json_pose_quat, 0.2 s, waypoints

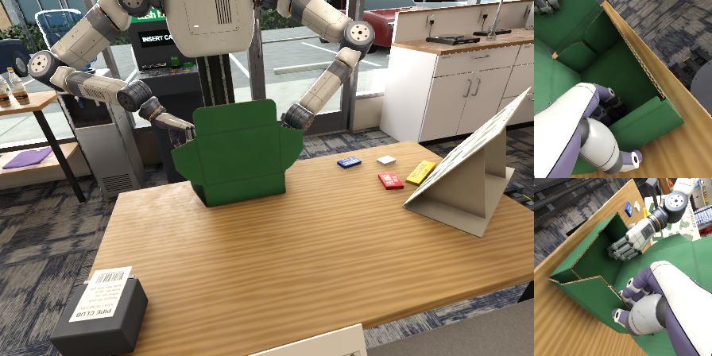R 352 -163 144, 35 2 -94, 5 100 4, 0, tips 15 39 124, 20 51 124, 4 51 125, -13 52 122, -27 50 109. L 370 89 18, 1 3 -100, 5 100 3, 60, tips 15 -10 124, 21 -85 125, 4 -84 125, -12 -79 122, -28 -81 109. Base. Camera 1178 -124 528, -83 20 -53, 28 96 -7
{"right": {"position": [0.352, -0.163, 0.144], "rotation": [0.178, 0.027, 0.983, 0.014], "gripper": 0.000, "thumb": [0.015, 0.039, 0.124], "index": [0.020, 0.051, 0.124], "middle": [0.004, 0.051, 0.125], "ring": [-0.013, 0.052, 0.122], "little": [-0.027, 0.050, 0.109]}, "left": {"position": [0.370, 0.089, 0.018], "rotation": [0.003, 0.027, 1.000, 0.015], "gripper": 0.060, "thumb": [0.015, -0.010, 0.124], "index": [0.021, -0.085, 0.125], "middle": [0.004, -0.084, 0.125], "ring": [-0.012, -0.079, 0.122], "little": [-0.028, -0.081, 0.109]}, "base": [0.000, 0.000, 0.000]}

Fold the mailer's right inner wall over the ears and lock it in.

{"right": {"position": [0.356, -0.147, 0.147], "rotation": [0.180, 0.023, 0.983, -0.035], "thumb": [0.018, 0.062, 0.114], "index": [0.020, 0.041, 0.119], "middle": [0.004, 0.044, 0.121], "ring": [-0.012, 0.047, 0.120]}, "left": {"position": [0.369, 0.092, 0.005], "rotation": [0.003, 0.027, 0.999, 0.035], "gripper": 0.048, "thumb": [0.015, -0.011, 0.125], "index": [0.021, -0.081, 0.125], "middle": [0.004, -0.085, 0.125], "ring": [-0.012, -0.078, 0.122]}}
